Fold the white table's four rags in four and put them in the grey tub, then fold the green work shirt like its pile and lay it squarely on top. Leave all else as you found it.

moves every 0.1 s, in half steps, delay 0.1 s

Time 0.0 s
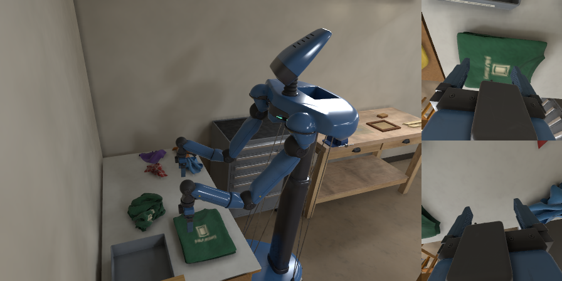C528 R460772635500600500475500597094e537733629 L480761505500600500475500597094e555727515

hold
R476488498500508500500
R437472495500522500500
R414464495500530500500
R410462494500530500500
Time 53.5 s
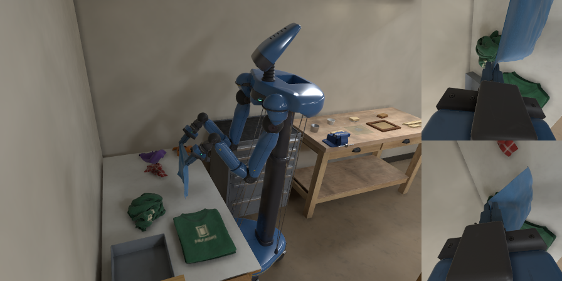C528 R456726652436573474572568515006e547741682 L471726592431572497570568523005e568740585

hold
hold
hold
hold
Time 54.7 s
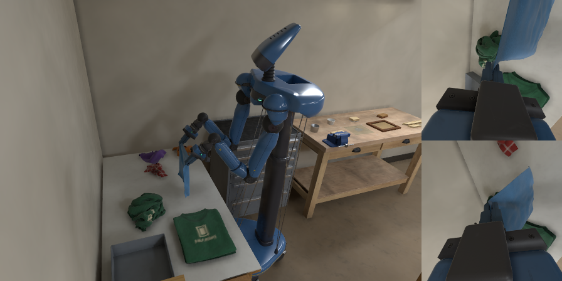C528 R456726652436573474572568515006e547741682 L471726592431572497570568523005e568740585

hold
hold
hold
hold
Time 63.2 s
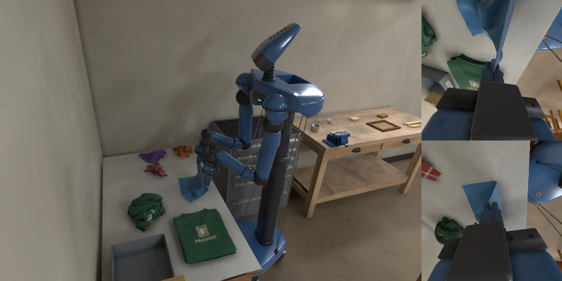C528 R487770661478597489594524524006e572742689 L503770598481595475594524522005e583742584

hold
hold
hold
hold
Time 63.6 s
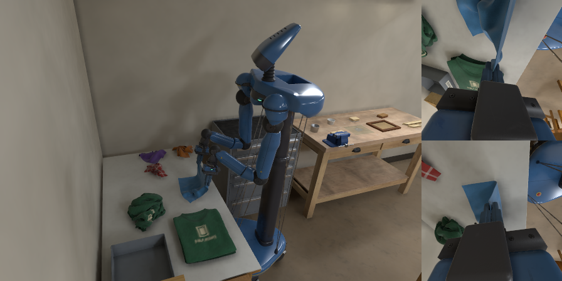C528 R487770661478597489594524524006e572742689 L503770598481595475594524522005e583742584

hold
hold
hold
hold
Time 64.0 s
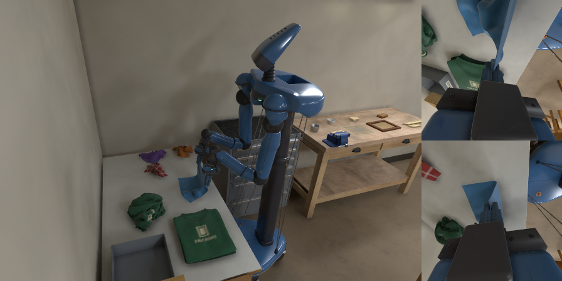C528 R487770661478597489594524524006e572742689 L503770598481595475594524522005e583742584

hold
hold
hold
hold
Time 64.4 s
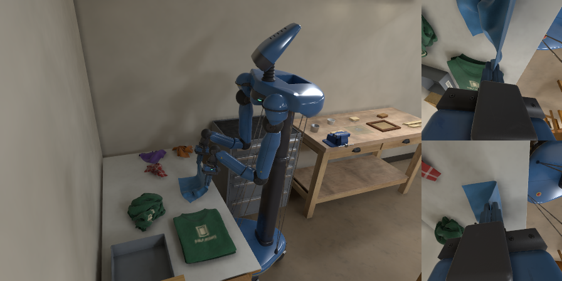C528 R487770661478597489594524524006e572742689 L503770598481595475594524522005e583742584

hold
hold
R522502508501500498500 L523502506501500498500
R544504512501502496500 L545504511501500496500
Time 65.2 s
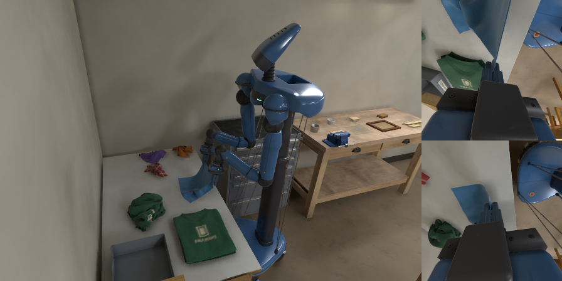C528 R499771664481598490595521524006e581740692 L515771601484596476595522522005e590742581

R550506515502500494500 L550506512503500500500
R548504513502500494500 L550506512503500497500
R551504513501500496500 L550504512506500499500
R548504513501500496500 L547504512506500502500
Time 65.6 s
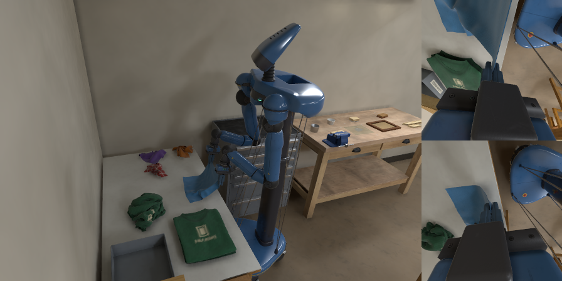C528 R510772667485598492596517524006e590737695 L526772604484596478595521523005e598742576

R529502508 L528502507
L509500502
hold
hold
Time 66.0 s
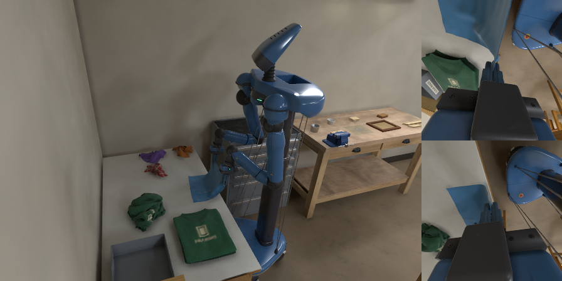C528 R515773668486599492596515524006e597735698 L531773605483597480595521523005e602741572

hold
hold
hold
hold
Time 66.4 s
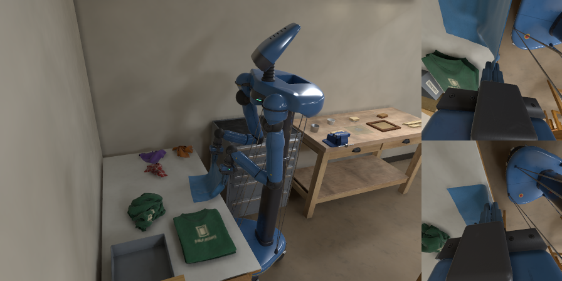C528 R515773668486599492596515524006e596735698 L531773605483597480595521523005e602741572

hold
hold
hold
hold
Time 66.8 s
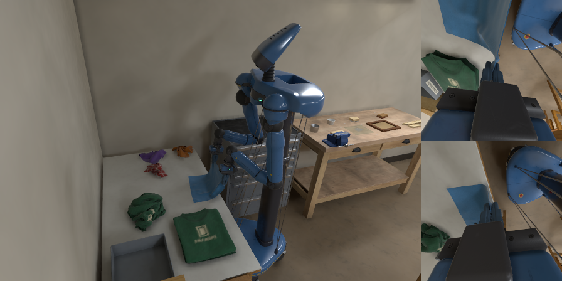C528 R515773668486599492596515524006e596735698 L531773605483597480595521523005e602741572

hold
hold
R500500500
hold
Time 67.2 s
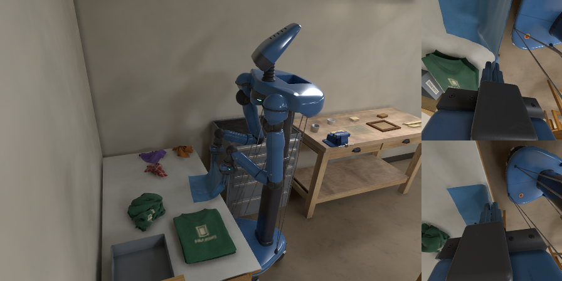C528 R515773668486599492596515524006e596735698 L531773605483597480595521523005e602741572

hold
hold
hold
hold
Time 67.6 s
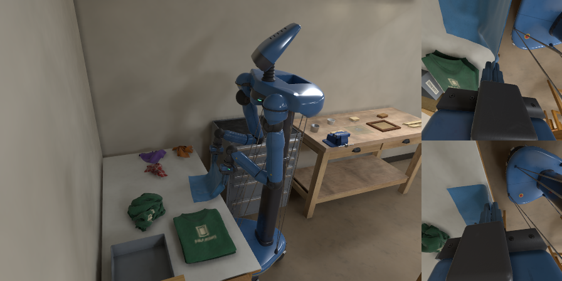C528 R515773668486599492596515524006e596735698 L531773605483597480595521523005e602741572

hold
hold
hold
hold
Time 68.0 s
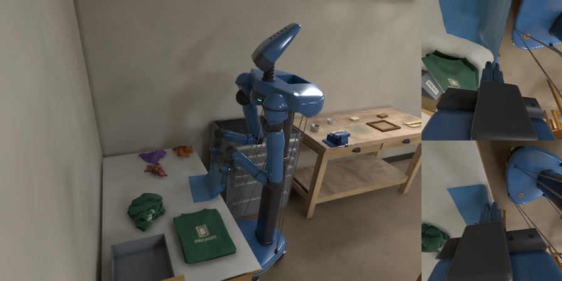C528 R515773668486599492596515524006e596735698 L531773605483597480595521523005e602741572

hold
hold
R480500496500502497500 L478500495501502498500
R459502493501504496500 L456502490
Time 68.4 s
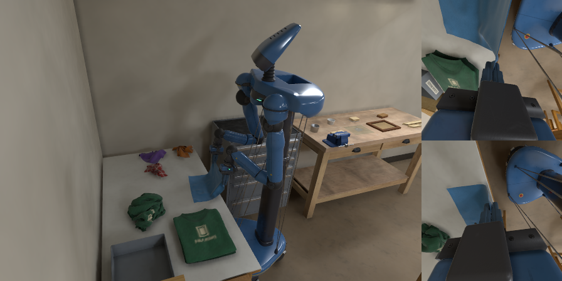C528 R515773668487599492596515524006e596735698 L530773605483597480595521523005e602741572

R451504491502504494500 L448502488499502494500
R451504491501504493500 L448504488499504492500
R455504492499504494500 L450506488499504494500
R458504492501504496500 L455506489500504497500
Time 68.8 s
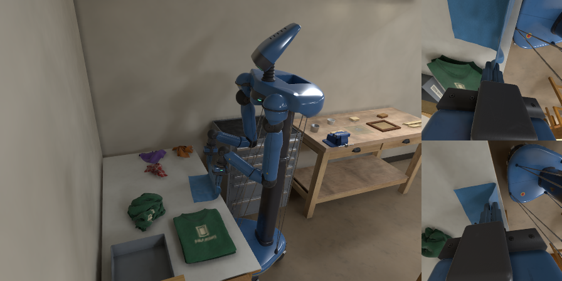C528 R504774666491599492597510521006e584739693 L519774603488597481597516521005e595742579

R461508491503502493500 L456508490501502493500
R461512491503500490500 L456512490503500490500
R459518493503500487500 L456516490503500487500
R458522494503500487500 L455522492502498488500
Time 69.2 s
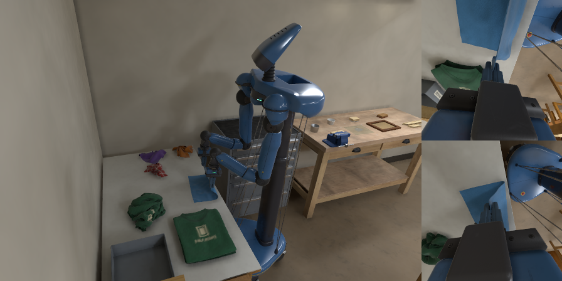C528 R495776664498600494598504519006e572742689 L509776600494598482598510520005e586742583

R459524493503500487500 L456524490502498488500
R462526493503500487500 L461526491503500487500
R465528492503498487500 L465528492503500484500
R467528494503498487500 L465528492501498480500
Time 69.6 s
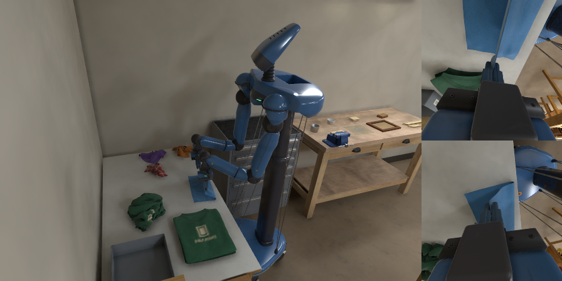C528 R486782663508600497598492520006e558742685 L500782598505599484598499520005e574741586

R468528495504500488500 L467528494502498476500
R468532495504500485500 L468530492502498476500
R471534495504500485500 L471534492503500477500
R471536495504500485500 L469536493504498483500
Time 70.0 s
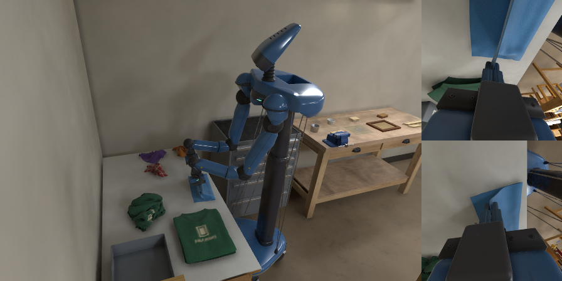C528 R479789661520598500596481520006e546741682 L493789597523596485596481522005e559737588

R474538494504500485500 L471538495504498485500
R477536497504500485500 L475534495504500488500
R486522499 L487522497502500494500
L496506499
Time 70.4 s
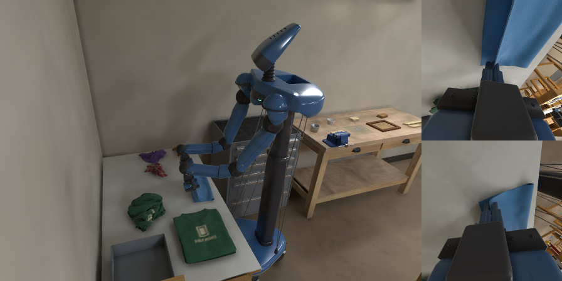C528 R474797660530595503593470519006e534738679 L487797596533594488593470522005e546731589

hold
hold
hold
hold
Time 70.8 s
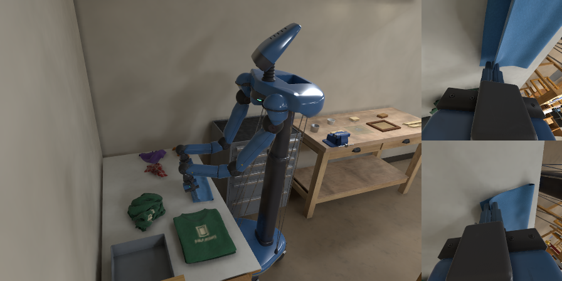C528 R474798660530595503594470519006e533737679 L487797596533594489593470522005e545731589

hold
hold
hold
hold
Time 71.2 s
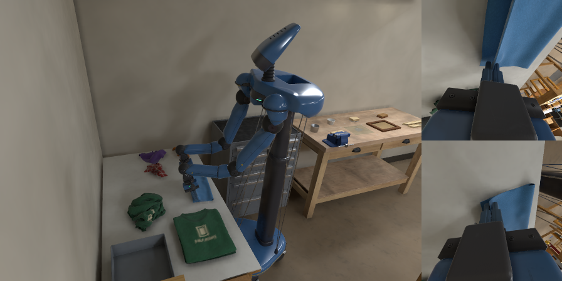C528 R474798660530595503594470519006e533737679 L487797596533594488593470522005e545731589

hold
hold
R500500500500500500529 L500500500500500500530
L498500499
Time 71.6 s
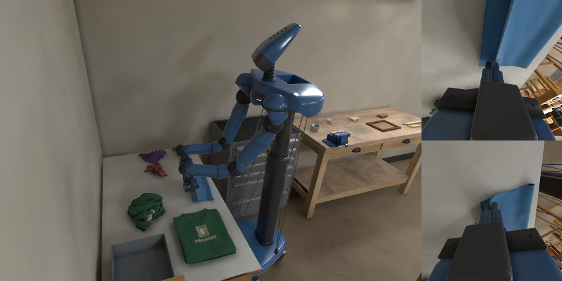C528 R474798660530595503594470519006e533737679 L487797596534593489593469521005e545731589

hold
hold
hold
hold
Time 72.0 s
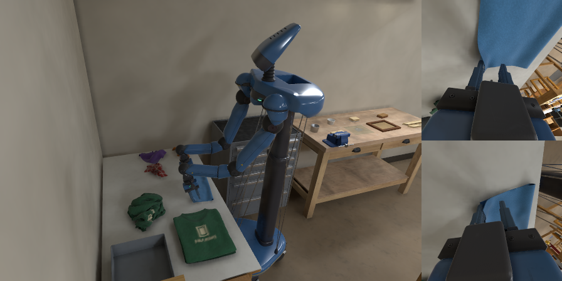C528 R474798660530595503594470519035e534737679 L487797596533594489593470522035e545731589

hold
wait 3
R477476494 L478476495
R456454490499498502500 L458454489500498500500
R460452496497490510500 L467452494502490507500
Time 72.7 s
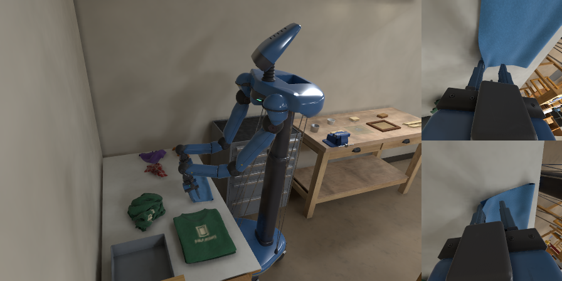C528 R472796660530595503594470519035e532737678 L485795595533594488593470522035e544730589

R473458504496482517500 L489462504501484514500
R480458515495480519500 L502464510501480518500
R484458523495478519500 L507462513502478520500
R485460531496478517500 L509464518503478518500
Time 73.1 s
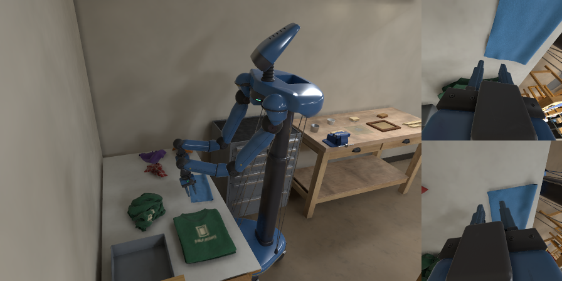C528 R464786661519598502593481530035e531736678 L480786595525596493592478531035e545731588

R481464536497478516500 L508470519503478518500
R478470536497478516500 L506476521502478520500
R478474536497478513500 L506480521502478520500
R484478533497476510500 L508484519502478517500
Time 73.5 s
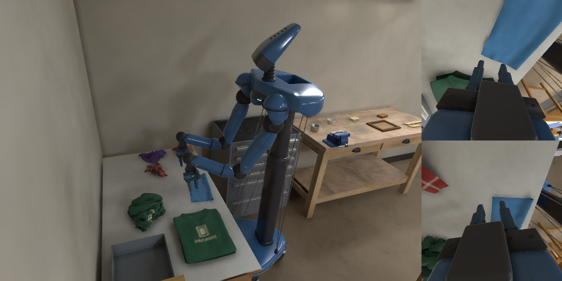C528 R460778668506600501588494546035e534737681 L482779599511599498588491547035e553735588

R487482528498476506500 L508488519503476515500
R488488524500474503500 L508494519502474510500
R485492521500472500500 L509498518500472503500
R485492519500472500500 L509498518500470500500
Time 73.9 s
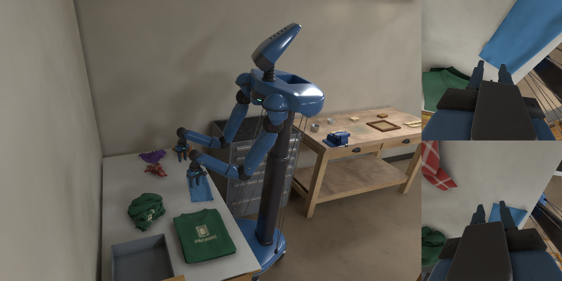C528 R457774675500600500578500563035e533737683 L484777604500600500578500562035e560737588

R485492519500472500500 L509498518500470500500
R486492520500470500500 L509498518500472500500
R488492518500470500500 L512498517500472500500
R488494518500472500500 L512498520500470500500
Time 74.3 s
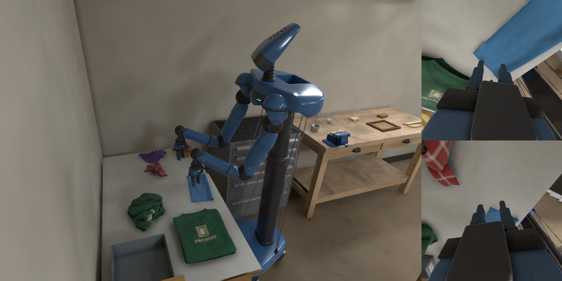C528 R454772679501600500562500578035e530736684 L485776607500600500562500578035e561738589

R488494518500472500500 L511498519501470498500
R486494517500470500500 L509498520501472498500
R486494517500470500500 L509498520500472500500
R487494516502470501500 L509498520500470500500
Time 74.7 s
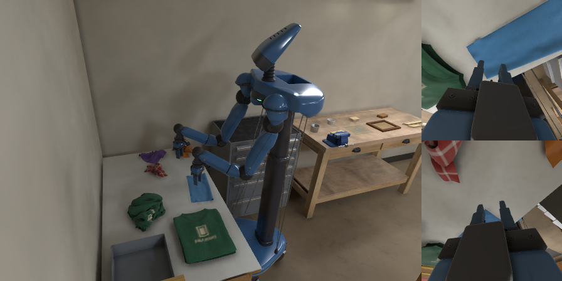C528 R451771683501600500543500590035e527735685 L488776612500600500543500590035e562738590

R489494514502472501500 L509498520500470500500
R489496514500472500500 L511498522500472500500
R489496514500470500500 L511500522500472500500
R487496513500470500500 L510500523500470500500
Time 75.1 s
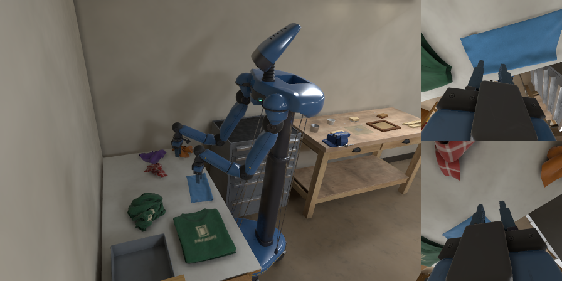C528 R448770686500600500522500598035e524734686 L490776616500600500521500598035e563738591

R486498511500472500500 L510500523500470500500
R487498510500472500500 L510498523500472500500
R488498511500470500500 L510498523500472500500
R490498510500470500500 L510498523500470500500
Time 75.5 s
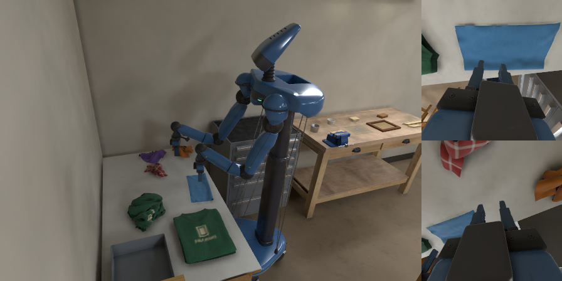C528 R445769689500600500499500600035e522733687 L492776622500600500499500600035e564738592

R489498507500472500500 L510500523500472500500
R495498503500484500500 L506500515502484501500
R499500502
R500500500 L500500500501500498500
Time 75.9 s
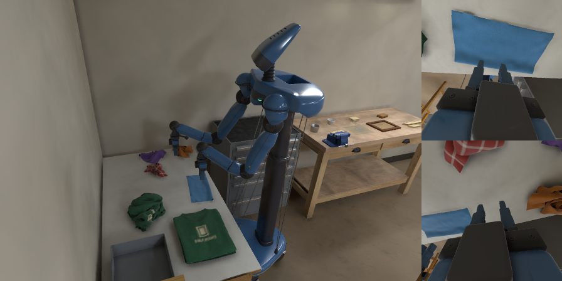C528 R443769690500600500480500598035e520732688 L494776626499600500480500598035e564738594

L501500498
L501500498500500500500
hold
L497510503500500500515
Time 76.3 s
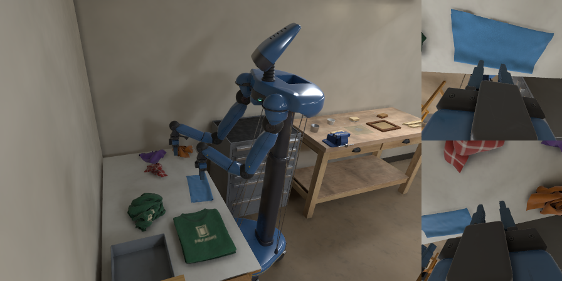C528 R443769690500600500480500598035e520732688 L494776626500600500480500598035e564738593

L494532508
L491546511
L490550512
L488548511
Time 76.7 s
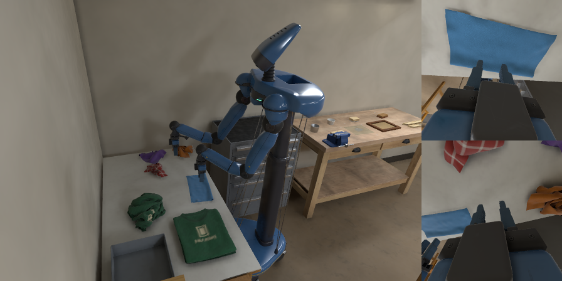C528 R443769690500600500480500598035e520732688 L493782627500600500480500598047e564738594

L490548510
L491550511
L491550511499502502500
L492536509
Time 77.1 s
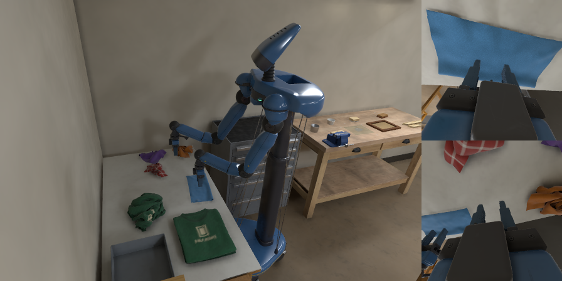C528 R443769690500600500480500598035e520732688 L490793630500600500480500598050e562737595

L496516505
hold
hold
hold
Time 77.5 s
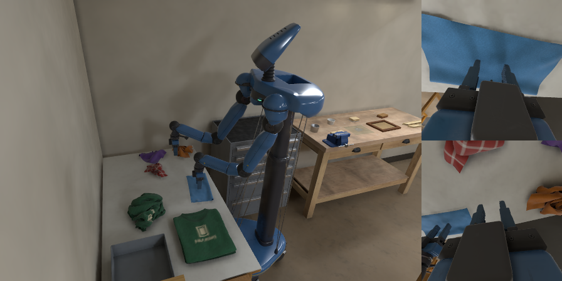C528 R443769690500600500480500598035e520732688 L489798631500600499481501598050e561737596

L500502500
L500506500
L500508500
L500510500
